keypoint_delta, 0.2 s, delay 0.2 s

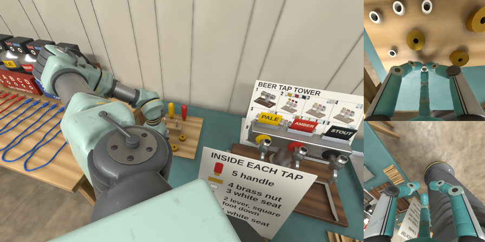R 445 293 -172, 0 100 0, -97 0 -26, 24, tips 0 -20 147, 17 10 147, -17 10 146. L -113 629 492, 0 100 0, 98 0 19, 11, tips 0 13 146, 11 -7 146, -12 -6 146. Base. Head 67 44. Camera 664, 0 70 72, 100 0 0

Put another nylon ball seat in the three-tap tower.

R500500499496500500504500502t500500500i499500500m500500500 L569433479489500498510500502t500493497i492506495m510505495 B500500500 E499500
